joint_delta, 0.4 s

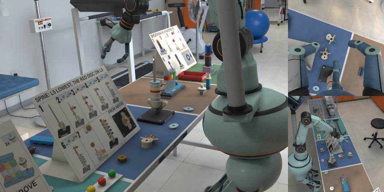R joints 2 5 123 11 10 90, 501 -7 283, 56 1 -83, -15 -98 -12, 69, tips 0 -42 147, 37 21 147, -37 21 146. Torso joints 272. Base. Camera -329 1204 590, 46 -83 -32, -88 -47 -5

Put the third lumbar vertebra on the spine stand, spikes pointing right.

R462676315382589669501t500500500i500500500m500500500 B500500500
